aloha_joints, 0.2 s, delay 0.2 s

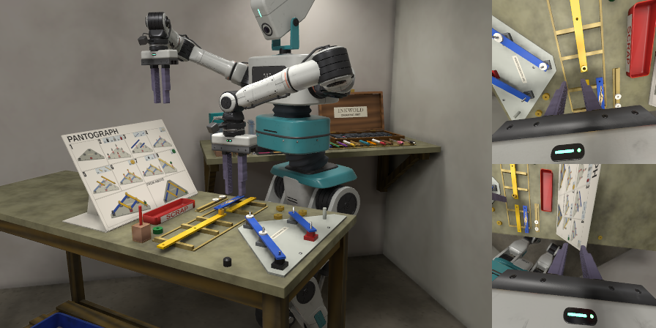R joints 119 35 -95 87 -67 103 29, 470 -180 338, 0 0 -100, 42 -91 0, 31. L joints 103 46 -115 115 -88 73 92, 407 199 88, 0 1 -100, 42 -91 -1, 35. Torso joints 320. Base. Camera 1026 1241 435, -52 -83 -22, -84 54 -2
[1.801, 0.803, -2.007, 2.004, -1.541, 1.266, 1.600, 0.27, 2.077, 0.615, -1.653, 1.523, -1.164, 1.795, 0.500, 0.24, 0.320, 0.000, 0.000, 0.000]

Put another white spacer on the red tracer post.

[1.742, 0.519, -1.928, 1.952, -1.530, 1.261, 1.797, 0.30, 2.077, 0.616, -1.653, 1.523, -1.164, 1.794, 0.499, 0.24, 0.320, 0.000, 0.000, 0.000]
